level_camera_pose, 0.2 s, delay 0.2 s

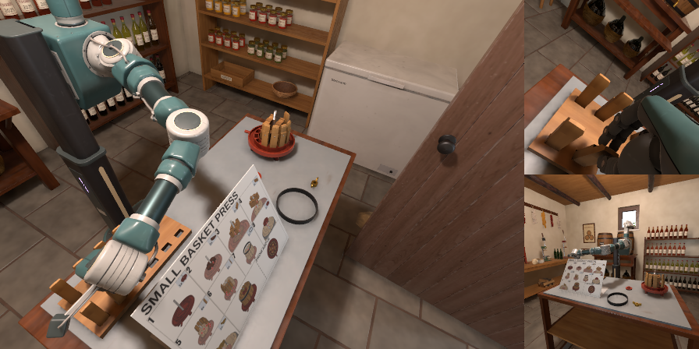R -302 617 208, 0 100 1, -89 0 46, 8, tips 15 32 125, 24 54 126, 6 55 126, -10 40 66, -21 39 60. Base. Camera 1549, 6 72 69, 100 -8 0
R424654302500600501411500546008t500500500i500500500m500500500r500500500l500500500 B500500500

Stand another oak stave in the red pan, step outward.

R425648302500600501411500546000t502517495i498492497m500495497r500500497l500500497
